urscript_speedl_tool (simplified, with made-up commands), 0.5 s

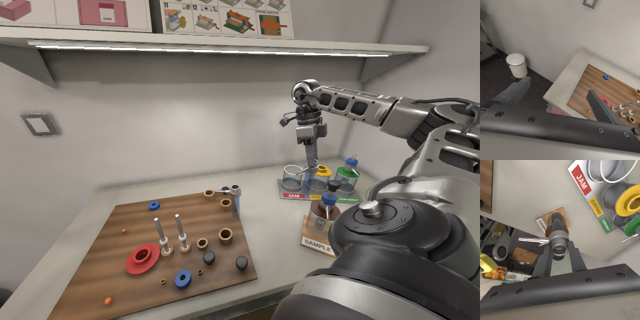R 235 247 452, 24 96 -17, 57 1 82, 30. L -470 203 2, -49 54 68, 81 -1 59, 110. Base. Head -48 29. Camera 1371, 0 48 88, 100 0 0

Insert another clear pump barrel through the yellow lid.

right: speedl(in_tool([-0.051, 0.194, -0.047, -0.20, 0.00, -0.67]), a=5)
right: rq_move(209)
left: speedl(in_tool([0.000, 0.000, 0.000, 0.00, 0.00, 0.00]), a=5)
left: rq_move(0)
set_base([0.000, 0.000, 0.000])
set_head([0.00, 0.00])
